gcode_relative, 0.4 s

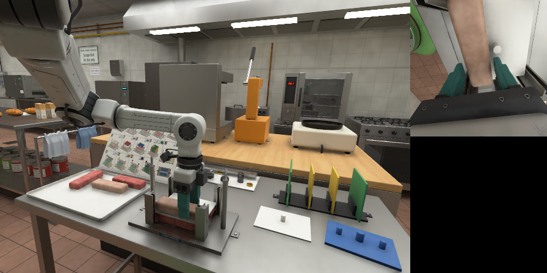R 625 -91 75, 0 0 -100, 100 5 0, 56. Base. Camera 159 -352 400, 88 41 -22, 43 -90 3

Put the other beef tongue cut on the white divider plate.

G91 G1 X-2.5 Y5.4 Z28.7
